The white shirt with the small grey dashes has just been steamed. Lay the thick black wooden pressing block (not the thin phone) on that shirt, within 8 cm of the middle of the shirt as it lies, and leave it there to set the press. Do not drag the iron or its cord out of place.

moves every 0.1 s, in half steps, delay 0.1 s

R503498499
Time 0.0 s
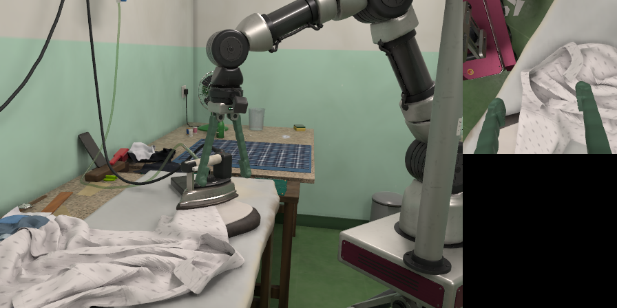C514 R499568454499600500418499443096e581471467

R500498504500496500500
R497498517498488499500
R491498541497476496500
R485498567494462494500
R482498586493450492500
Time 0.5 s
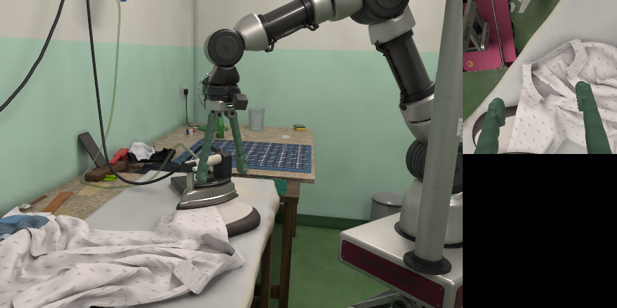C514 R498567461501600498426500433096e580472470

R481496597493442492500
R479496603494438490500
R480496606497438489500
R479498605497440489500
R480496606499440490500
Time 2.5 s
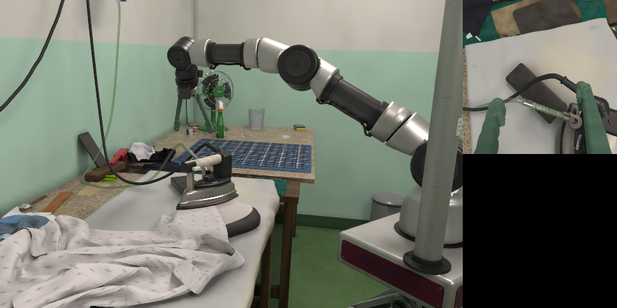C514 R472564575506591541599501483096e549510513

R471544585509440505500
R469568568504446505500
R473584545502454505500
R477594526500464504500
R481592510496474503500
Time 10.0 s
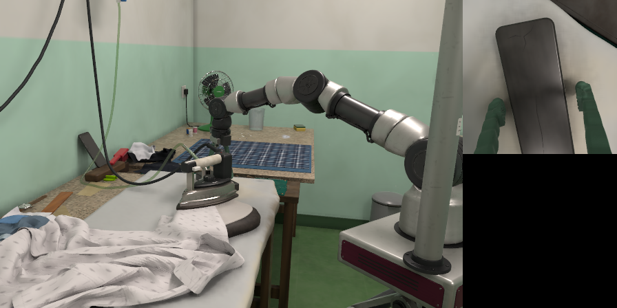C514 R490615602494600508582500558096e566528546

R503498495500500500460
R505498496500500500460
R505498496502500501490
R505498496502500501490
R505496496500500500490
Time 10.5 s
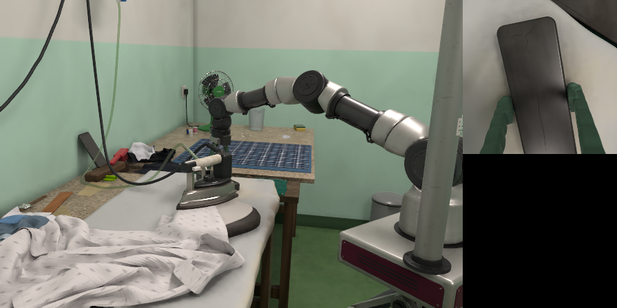C514 R490615602494600508582500558074e566528546

R505488496
R506474494
R506450494502500501500
R507436492
R504444493
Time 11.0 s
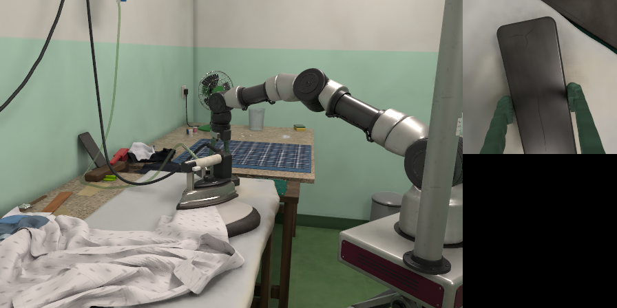C514 R490608602494600508582500558074e566526546

R504462493
R507480492
hold
hold
hold
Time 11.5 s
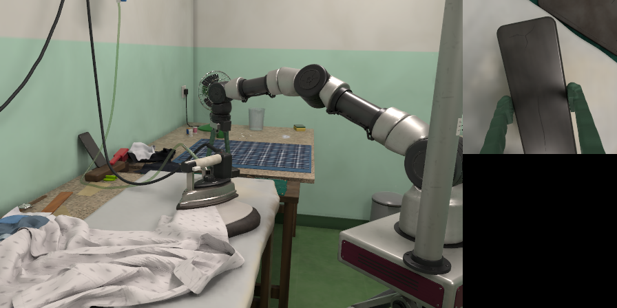C514 R491602602495600508582500558074e566524544

R508482490
R511466488
R515436485
R520414481
R523396479
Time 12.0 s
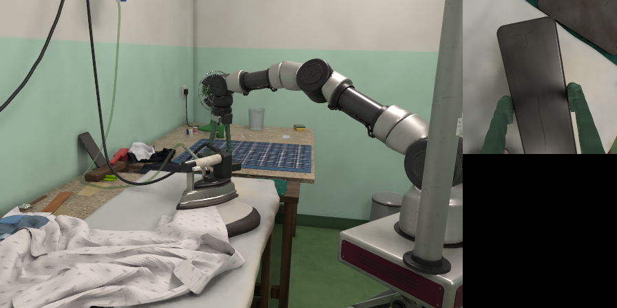C514 R491596601495600508582500558074e568520543

R524392477
R522390473
R518394464500498500500
R501414441500496500500
R482440417500492500500
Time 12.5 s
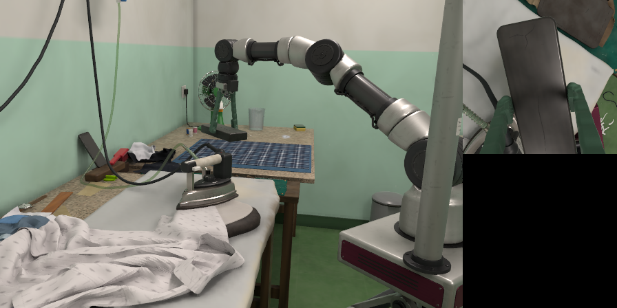C514 R496565594494600508581500558074e572506538

R467470402500490500500
R460488395502490501500e463514480
R458494394502490501500e461520480
R458496394499488502500e454522479
R457494396499488502500
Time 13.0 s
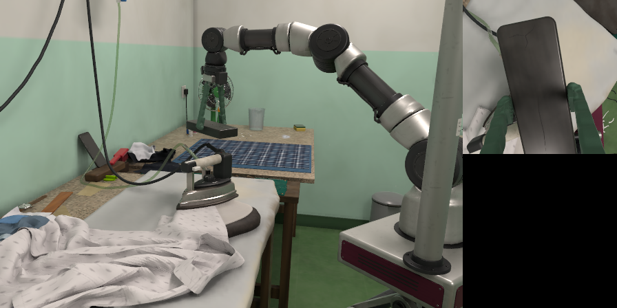C514 R485560568494599508576499565074e571497527

R458496394500488500500
R456496393500490500500
R456496393499490502500
R458498394499488502500
R460500395500488500500
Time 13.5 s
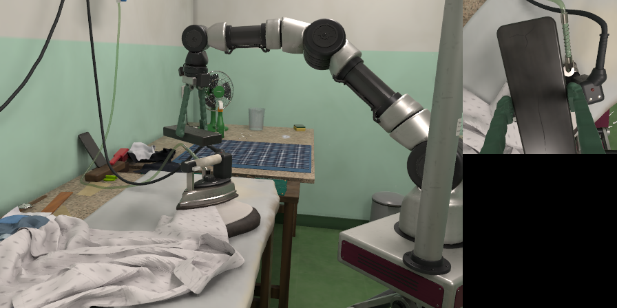C514 R472560540493599507568500573074e564495516

R459504393500488500500
R461508394499490502500
R464514396499490502500
R466518396499490502500
R465522394500488500500
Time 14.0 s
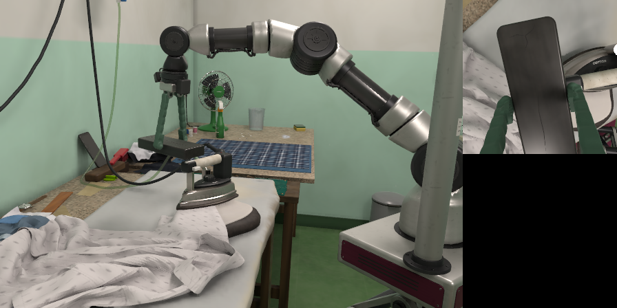C514 R462563515492600506561500579074e555498505

R470524394500488500500
R471528395499490502500
R472532398501490503500
R475536397502490501500
R475538397500490500500
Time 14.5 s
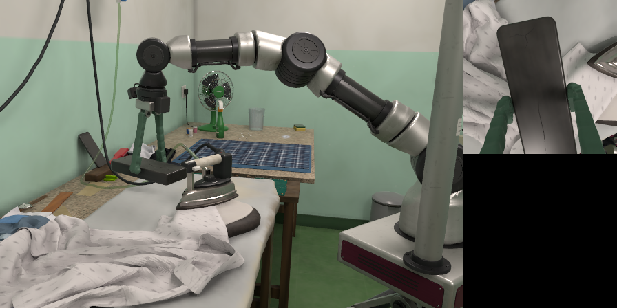C514 R452572485492599506552500585074e545505491

R477540398499490502500
R479542402499490502500
R479548406499490502500
R480558413500492500500
R481576432500494500500
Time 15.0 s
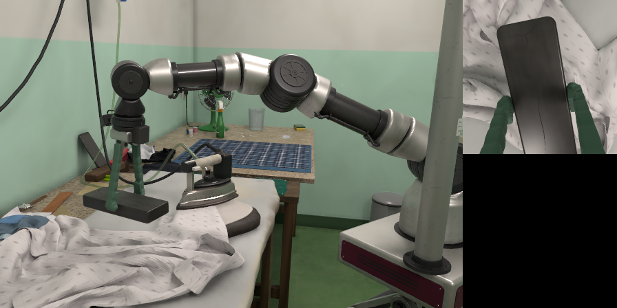C514 R444585459491600504544500590074e536518475

R483588456501496503500
R488586480501498503500
R493574492
R498552499
R504534500
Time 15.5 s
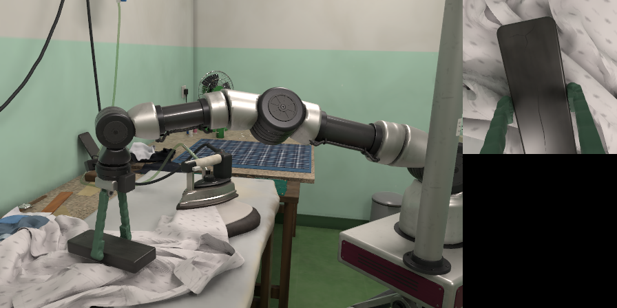C514 R439607450491600505542499591074e529535465

R506520501
R507518499
R507510499
hold
R507502499
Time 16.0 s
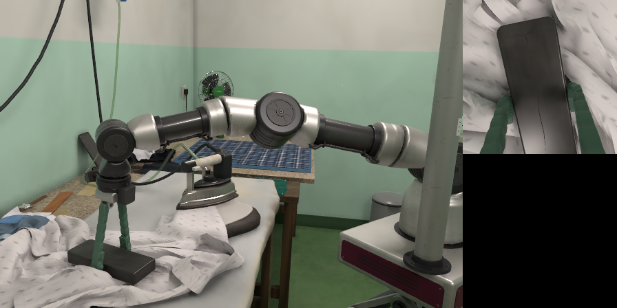C514 R438612450491599505542500591074e529537466

hold
hold
R505502498500500500522
hold
R508498498
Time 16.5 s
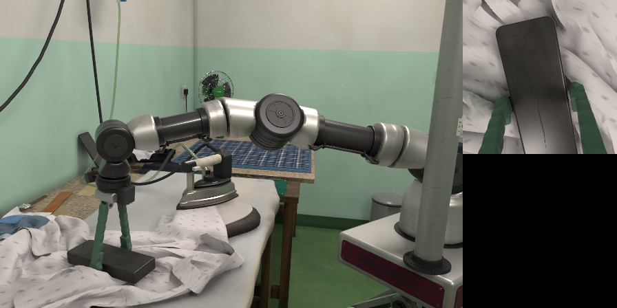C514 R438612450491600504542500591080e528538466

R508492498
R507484499
R508476498
R512454500
R516432500
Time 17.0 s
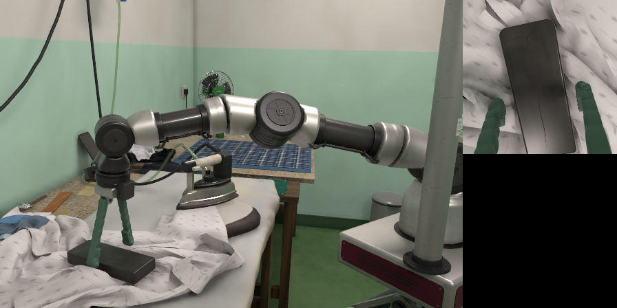C514 R438609450491600504542500591096e529537465

R521416500
R527408501
R527414501
R524426502
R519448499
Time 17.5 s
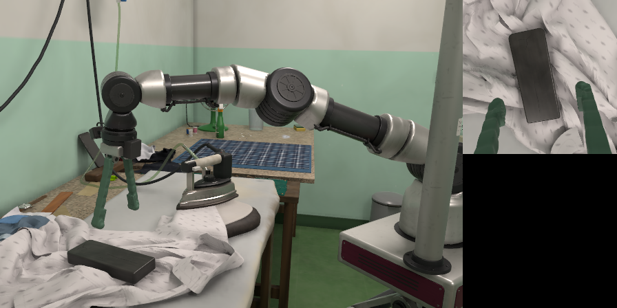C514 R442586451491599504542500591096e533525466

R516468500
R512486500
hold
hold
hold
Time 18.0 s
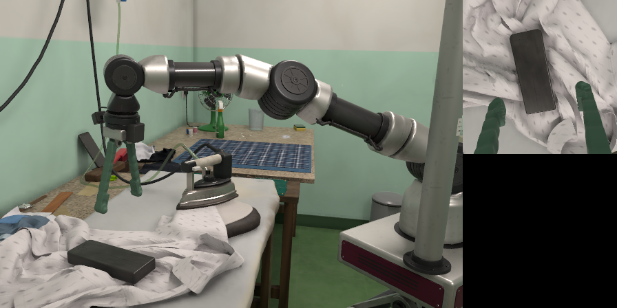C514 R444580451491600504542500591096e534521466

hold
hold
hold
hold
hold
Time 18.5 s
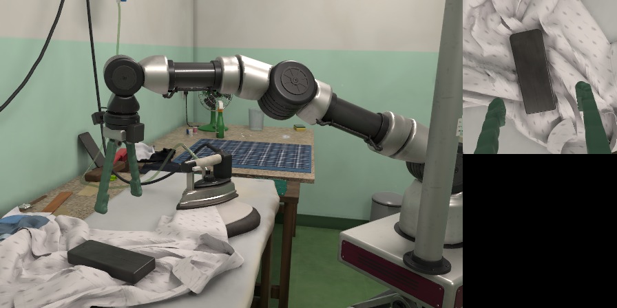C514 R444580451491600504542500591096e534521466

hold
hold
hold
hold
hold
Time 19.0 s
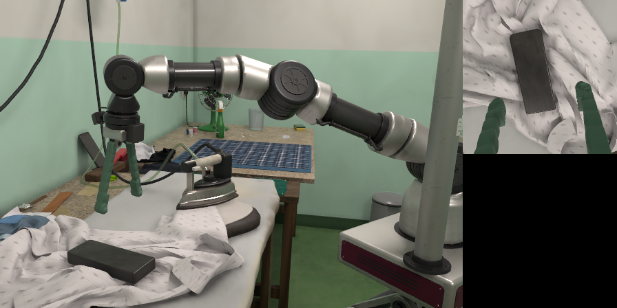C514 R444580451491600504542500591096e534521466

done
